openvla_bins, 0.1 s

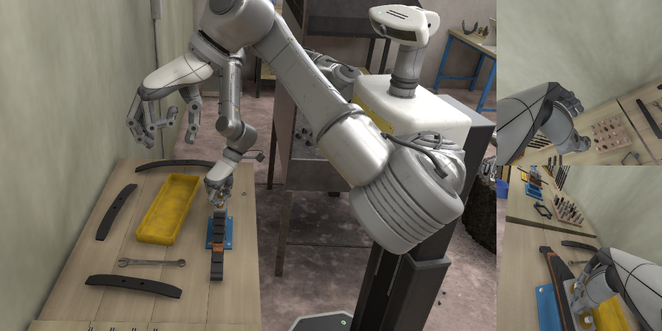R -91 120 1317, -5 85 53, -70 35 -62, 3, tips 18 38 121, 18 66 123, 7 48 69, -11 45 61. L -132 -49 679, -5 85 52, 98 -6 19, 49, tips 13 -18 134, 25 -83 135, 6 -83 135, -11 -44 71. Base. Camera 939, 5 -85 -52

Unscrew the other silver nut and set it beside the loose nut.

128 129 127 129 92 105 0 128 128 128 128 128 128 128 128 128 128 128 128 128 128 128 128 128 128 121 128 128 128 128 128 128 128 128 128 128 128 128 128 128 128
